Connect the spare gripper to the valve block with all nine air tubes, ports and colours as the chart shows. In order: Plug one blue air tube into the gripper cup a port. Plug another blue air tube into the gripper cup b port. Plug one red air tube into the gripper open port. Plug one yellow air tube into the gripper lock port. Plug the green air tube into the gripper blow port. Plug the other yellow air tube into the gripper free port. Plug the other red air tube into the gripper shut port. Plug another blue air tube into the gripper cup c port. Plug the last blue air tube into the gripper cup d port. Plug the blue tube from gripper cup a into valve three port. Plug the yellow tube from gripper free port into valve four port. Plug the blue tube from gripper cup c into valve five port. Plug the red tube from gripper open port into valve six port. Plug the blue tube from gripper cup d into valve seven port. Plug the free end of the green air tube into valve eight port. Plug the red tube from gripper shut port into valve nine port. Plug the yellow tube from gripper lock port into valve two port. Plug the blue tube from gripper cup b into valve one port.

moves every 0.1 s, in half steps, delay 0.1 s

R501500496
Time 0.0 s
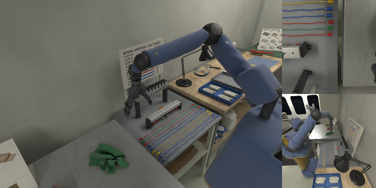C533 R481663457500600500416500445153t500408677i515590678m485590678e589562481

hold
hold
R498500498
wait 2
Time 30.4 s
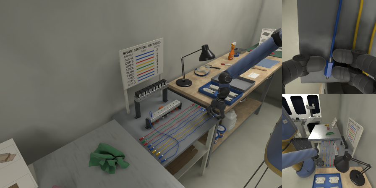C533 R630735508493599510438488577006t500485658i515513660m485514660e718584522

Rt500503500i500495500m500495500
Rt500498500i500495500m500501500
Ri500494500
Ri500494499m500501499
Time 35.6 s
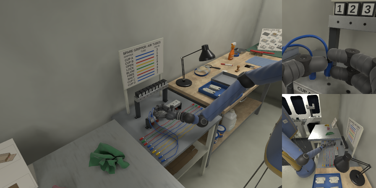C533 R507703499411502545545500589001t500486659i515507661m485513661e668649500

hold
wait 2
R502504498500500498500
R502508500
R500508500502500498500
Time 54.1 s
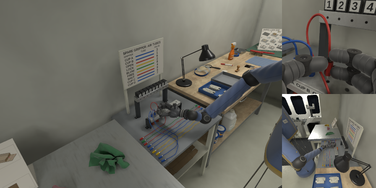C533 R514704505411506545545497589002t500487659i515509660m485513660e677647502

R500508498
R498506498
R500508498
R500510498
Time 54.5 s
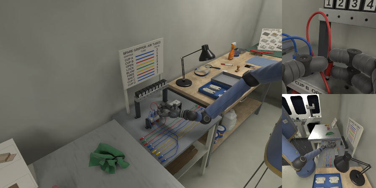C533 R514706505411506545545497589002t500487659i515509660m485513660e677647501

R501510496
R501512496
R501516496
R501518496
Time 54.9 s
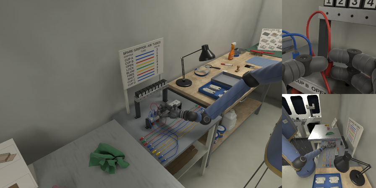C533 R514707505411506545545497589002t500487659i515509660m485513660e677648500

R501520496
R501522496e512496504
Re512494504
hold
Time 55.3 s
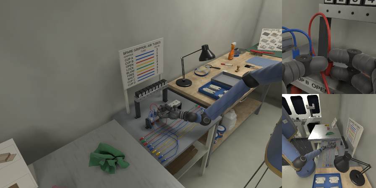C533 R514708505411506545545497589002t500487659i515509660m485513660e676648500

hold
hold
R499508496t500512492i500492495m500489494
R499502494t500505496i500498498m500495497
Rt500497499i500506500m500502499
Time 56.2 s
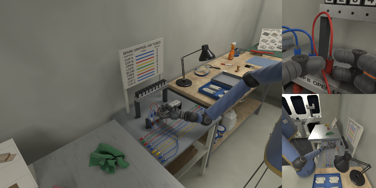C533 R517708503411507545545496589015t500481658i515518660m485518660e679648501

R569482485502494486500m500500501e583446534
R584476496504490476500m500499500e605416548
R590470505504486466500t500501500e619388554
R596466510504482462500e627368552
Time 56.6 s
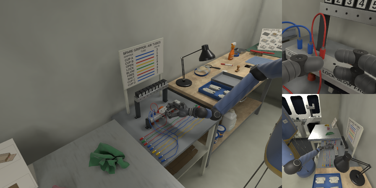C533 R535703502411521540538487592015t500480658i515518660m485518660e696633509

R598466510504480462500e629362540
R600466511504478462500e629360528
R604464511502474462500e631356516
R607466514503470460500e627360503
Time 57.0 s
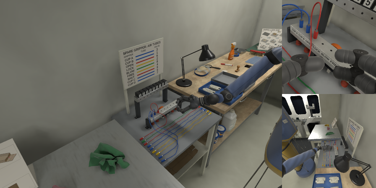C533 R557696505414544528518475595014t500481658i515518660m485518660e719606516

R613476515503470456500e621372490
R615488515506470454500e605392481
R611502515508470453500
R605518516511474449500
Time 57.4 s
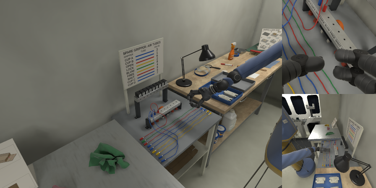C533 R582694508427567514489468594014t500481658i515518660m485518660e738585514

R597534514515476448500
R591546513517478448500
R587552515517480448500e491478507
R585554514515480446500
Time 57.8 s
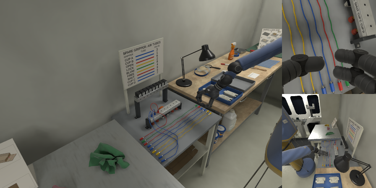C533 R603704511453587514462465586014t500481658i515518660m485518660e738579515

R585556514515480446500
R577562513512480451500
R556570507508486463500
R534570504504492474500
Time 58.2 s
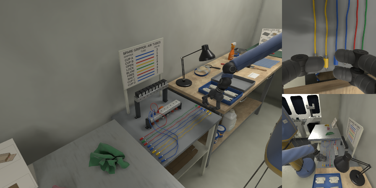C533 R620717515480596518441473576014t500481658i515518660m485518660e728581519

R514558500e485516504
R505540497
R499518496502500498500
hold
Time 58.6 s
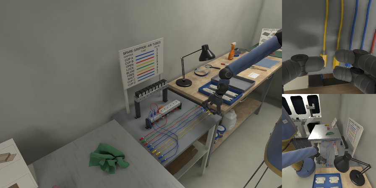C533 R622727515485597519439476575014t500481658i515518660m485518660e722584520

hold
hold
R500520500500502500500
R502536500
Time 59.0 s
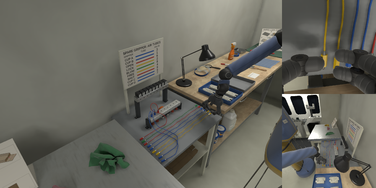C533 R622728515485597519439476575014t500481658i515518660m485518660e722585520

R502534498
R501526496
R499518494498502498500
R501512492496502497500
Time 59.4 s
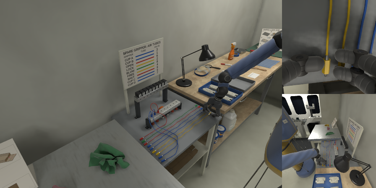C533 R622734515486597519439477576014t500481658i515518660m485518660e720588520

R504508490493500495500
R508504489489500492500
R506502489489500490500t500499501
R504500488491500492500
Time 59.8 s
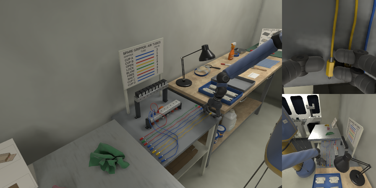C533 R624735514490599512438485577014t500482658i515518660m485518660e717588521

R501500492495500495500
hold
hold
hold
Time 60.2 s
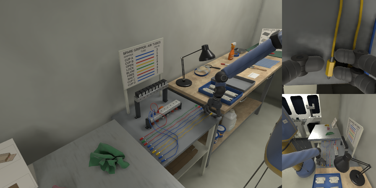C533 R624735513493599510438488578014t500481659i515518660m485518660e716588522

hold
hold
R497500495
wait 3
Rt500505500i500495500m500495500
hold
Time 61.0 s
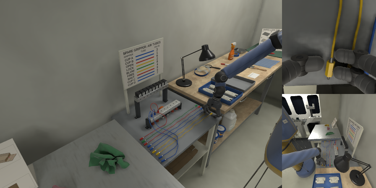C533 R624735513493599510438488578014t500481659i515518660m485517660e716588522

Rt500505500i500495500m500495500
Rt500504500i500495500m500495500
Rt500498500i500495500m500501500
Ri500494500m500501500
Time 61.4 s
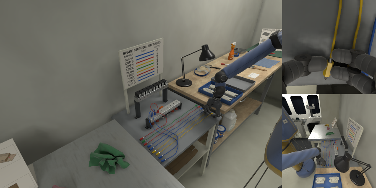C533 R624735513493599510438488578004t500486659i515512661m485513661e716588522

Ri500494499
Ri500494500
Ri500494500
Rt500503499i500498499m500497499
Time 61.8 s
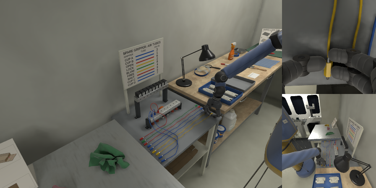C533 R624735513493599510438488578005t500483659i515507661m485514660e716588522

Rt500505498i500498497m500496498
hold
R498496498i500498498
R498484498m500497499e525484496
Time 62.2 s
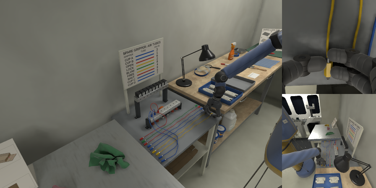C533 R624735513493599510438488578003t500485658i515507660m485513660e716588522

R497470495
R495458493t500504499i500496498
R495452491t500504498m500496498
R493452491t500505498
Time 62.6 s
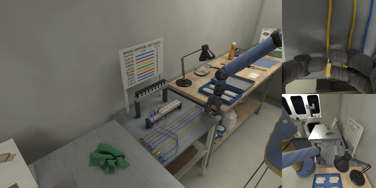C533 R624728513492599510438487577003t500485658i515507661m485513660e718583522

R495464493i500495497m500495498
Rt500506497
R499498496i500494496m500494497
hold
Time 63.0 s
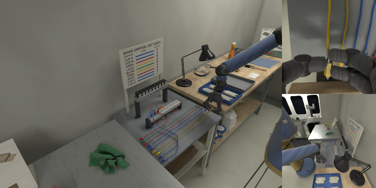C533 R623721512492599510438487577002t500486658i515508661m485513661e718581522

R499500496t500506497
hold
hold
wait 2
R490470496500500514500t500509495i500491495m500491496
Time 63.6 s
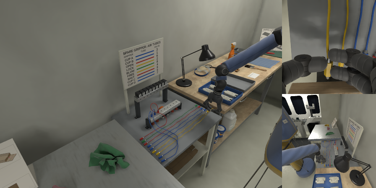C533 R623721512493599510438488577002t500486658i515507661m485513660e718581522

R478438498501498531500t500510494i500491494m500491495e620474461
R469418501501498545500i500490494e647470444
R457410503501498553500t500511494m500490495e653476432
R440412508503498557500i500490494e635484433
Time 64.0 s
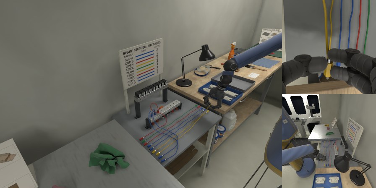C533 R616705513465593510443470577001t500486658i515507661m485513660e740576514

R423424509502498559500t500512493i500489493m500489494
R407438511502500561500
R396450513500504561500
R390466512496514558500t500513492i500489493m500488494
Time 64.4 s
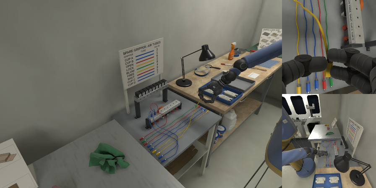C533 R596691515430571511461449577001t500486658i515506661m485513660e750578509

R389480508493524556500e472548510
R390496502487530551500e448562518
R395506499482534548500e432576519
R399514497476536545500e429590512
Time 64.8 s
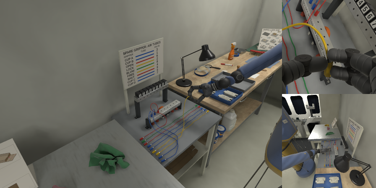C533 R572688517413544522496450587001t500486658i515506661m485513661e736591514

R404518494475534542500e424598505
R406520492475532542500
R406522492474530544500
R404524492474526544500
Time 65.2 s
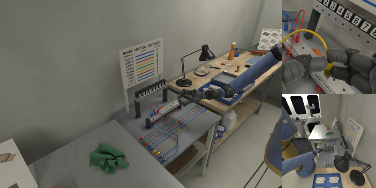C533 R551691517409523535529473592001t500486658i515506661m485513661e715613515

R405528488475524542500e410612471
R412532483480518535500e414598469
R418534478487512526500e426582467
R431534474493506515500e442562472
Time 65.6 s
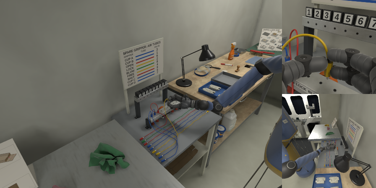C533 R532697514410507543543497590001t500486658i515506661m485513661e694635509

R442532474e457542479
R457528479500502502500e472528485
R468520483e485516491
R484512489
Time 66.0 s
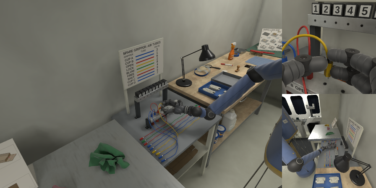C533 R522702510410505544544500590001t500486658i515506661m485513661e684643505

hold
hold
hold
hold
hold
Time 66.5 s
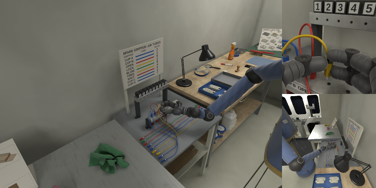C533 R521703510411505544545500590000t500486658i515506661m485513661e683643504

hold
R500500498
hold
hold
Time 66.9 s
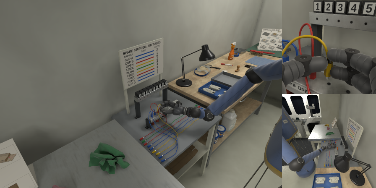C533 R521703510411505544545500590000t500486658i515506661m485513661e683643504

hold
hold
hold
hold
R500504498502500498500
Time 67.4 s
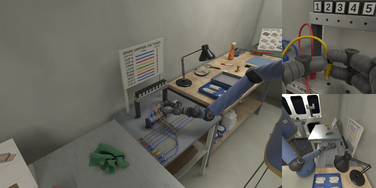C533 R521703510411505544545500590000t500486658i515506661m485513661e683643504

R502508500
R502508500502500500500
R500508498502500500500
R499508496
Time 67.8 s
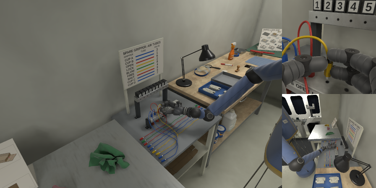C533 R522704511411505545544498590000t500486658i515506661m485513661e683644504

R499508496
R500508498
R500508498
R501510496
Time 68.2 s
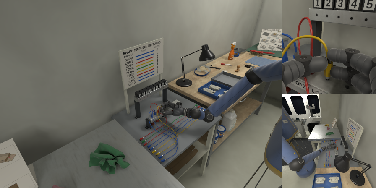C533 R521706511411505545544498590000t500486659i515506661m485513661e683645503

R501512496
R501514496
R501518496
R500520498
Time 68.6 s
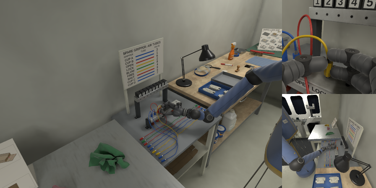C533 R521707511411504545545498590000t500486659i515506661m485513661e682646503

R501520496e510496502
R501516496
hold
hold
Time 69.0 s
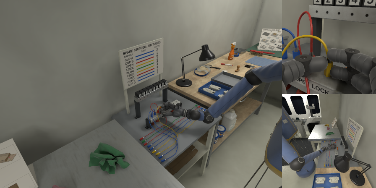C533 R521708511411504545545498590000t500486658i515506661m485513661e681645503

R499508496t500512493i500490494m500489494
R499502494t500505496i500499496m500495496
Rt500497500i500508499m500502499
R501500492t500494500i500511499m500505499
R517498485t500494501i500510500m500505500
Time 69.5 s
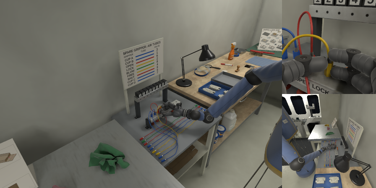C533 R521708511411505545545498589005t500486658i515511660m485514660e682645503

R534492481500500498500i500506501m500504500
R557486485502498490500t500499500i500502500m500501500e571458522
R574478492503494480500e593426538
R584472506505488468500e613392549
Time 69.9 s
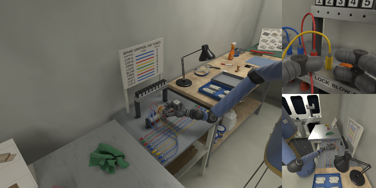C533 R531706508411510544543495590015t500481659i515518660m485518660e693638506

R587468515505482460500e621368551
R590462521505480458500e624352545
R594462522505476458500
R593462524503472456500
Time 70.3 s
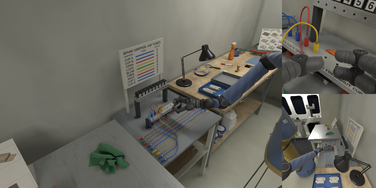C533 R550700511412532534529480594015t500481658i515518660m485518660e715612516

R593468526501470456500
R589474527502470454500e596374498
R582486532500468451500
R575498539499468447500
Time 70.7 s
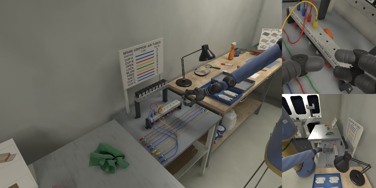C533 R570694516421558518501472596015t500481658i515518660m485518660e731587517

R566512542497470445500
R557520546495472442500e473450518
R547528546495472442500e437456528
R541534547493472442500
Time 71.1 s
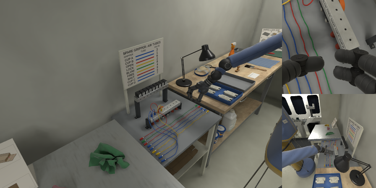C533 R585698525446584502471478593015t500481658i515518660m485518660e724577521

R537540547492474442500
R535544546491474444500
R533544546491474446500
R533546546491474446500
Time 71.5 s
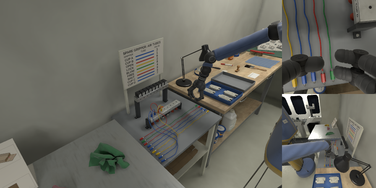C533 R594708535482598489448500585015t500481658i515518660m485518660e698573527

R526554537490478454500
R522568528490482464500
R515566517496488477500
R505552505
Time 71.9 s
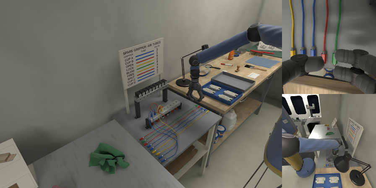C533 R601721543513597481439523576015t500481658i515518660m485518660e673579528

R502530498503500496500
R498510498
hold
hold
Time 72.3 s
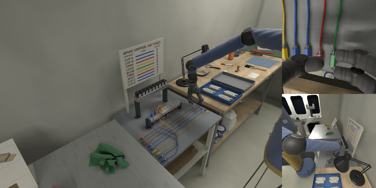C533 R601727544515597481438524575015t500481658i515518660m485518660e670581527

R498518498500502500500
R500534500
R500536500500502498500
R500526500
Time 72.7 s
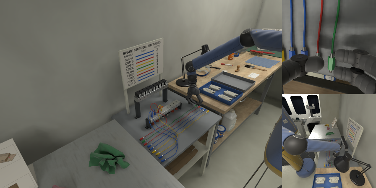C533 R601731544515597481439524576015t500481658i515518660m485518660e668585527

R501520496
R501514496
hold
R501506496i500500501
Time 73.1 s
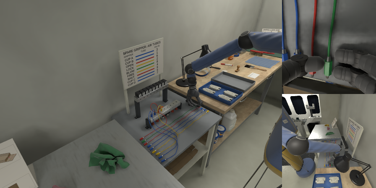C533 R601735544515597481440524576014t500481658i515517659m485517660e667587526

hold
hold
R501506496498500500500t500504500i500497501m500497500
Rt500505501i500496501m500496501
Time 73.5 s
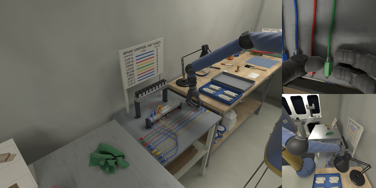C533 R601735544515597482440523576013t500482658i515516659m485516660e668587526

Rt500505500
Rt500504500i500495500m500495500
Rt500498500i500495500m500499500
Ri500495500
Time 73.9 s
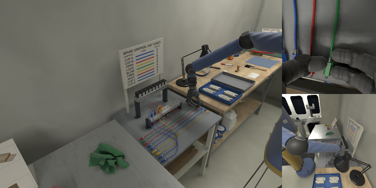C533 R601735545514597482440523576005t500485659i515512660m485513660e668587526

Ri500495500m500501500
Ri500495500
Ri500495500
R501504494t500501500i500498500
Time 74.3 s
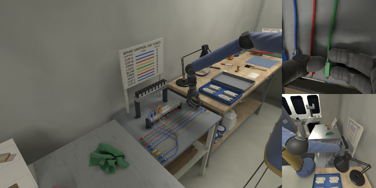C533 R601735545515597482440523576005t500483659i515506660m485513660e668587526

Rt500504499i500499499m500498500
Rt500505498i500499498m500497499
hold
R501494494i500498498e504498501
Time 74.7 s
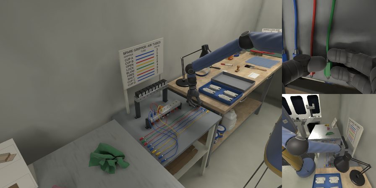C533 R601735544515597482440524576003t500485659i515507660m485513660e668587526

R501480494t500504498m500497499
R495464495i500496498
R495454493t500505498m500496499
R493448493t500505497m500496498
